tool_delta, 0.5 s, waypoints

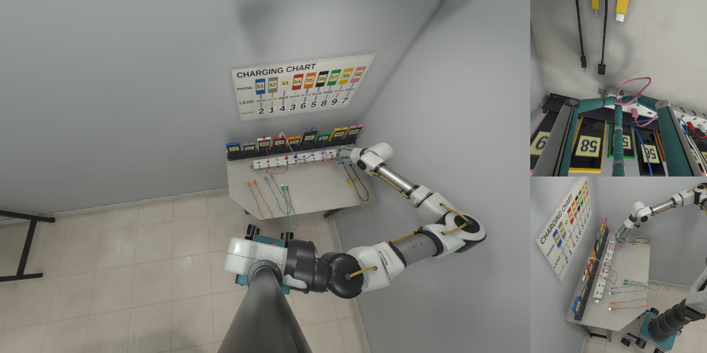R 410 1006 504, -24 89 39, -97 -24 -6, 7, tips 0 -10 199, 9 6 199, -8 4 198. Base. Camera 1080, -1 93 36, 100 1 0

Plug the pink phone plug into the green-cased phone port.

R505512492516521507493t500504499i496497498m503498499 B500500500
